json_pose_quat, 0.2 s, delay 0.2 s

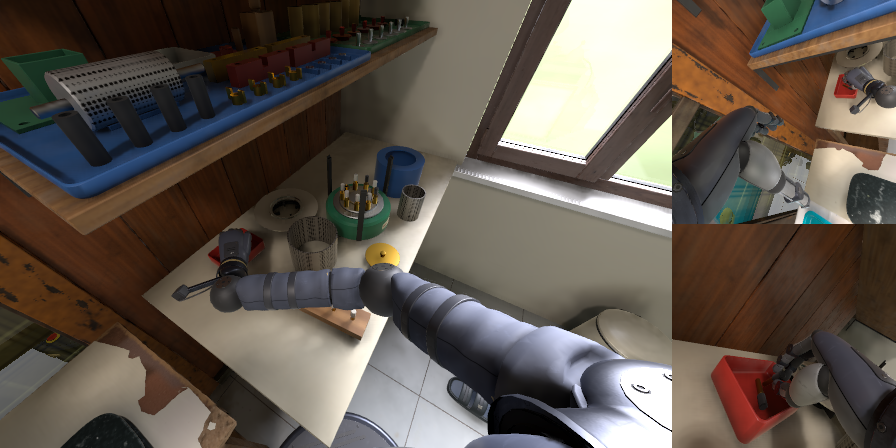R 623 154 54, 64 1 -77, 77 1 64, 5, tips 15 35 124, 24 57 126, 6 53 125, -10 43 56, -22 42 51. L 300 400 432, 0 0 -100, -100 0 0, 96, tips 15 12 123, 21 -106 124, 4 -106 125, -13 -107 122, -28 -104 102. Base. Head -13 46. Camera 129 -18 592, 68 -16 -72, -23 -97 0
{"right": {"position": [0.623, 0.154, 0.054], "rotation": [0.238, 0.659, 0.670, 0.245], "gripper": 0.005, "thumb": [0.015, 0.035, 0.124], "index": [0.024, 0.057, 0.126], "middle": [0.006, 0.053, 0.125], "ring": [-0.010, 0.043, 0.056], "little": [-0.022, 0.042, 0.051]}, "left": {"position": [0.300, 0.400, 0.432], "rotation": [0.000, 0.707, -0.707, 0.000], "gripper": 0.096, "thumb": [0.015, 0.012, 0.123], "index": [0.021, -0.106, 0.124], "middle": [0.004, -0.106, 0.125], "ring": [-0.013, -0.107, 0.122], "little": [-0.028, -0.104, 0.102]}, "base": [0.000, 0.000, 0.000], "head": [-0.235, 0.798]}

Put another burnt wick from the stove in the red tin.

{"right": {"position": [0.623, 0.154, 0.053], "gripper": 0.022, "thumb": [0.015, 0.028, 0.124], "index": [0.024, 0.066, 0.126], "middle": [0.006, 0.065, 0.125], "ring": [-0.010, 0.041, 0.060], "little": [-0.022, 0.040, 0.054]}, "left": {"position": [0.300, 0.399, 0.432]}, "head": [-0.233, 0.798]}
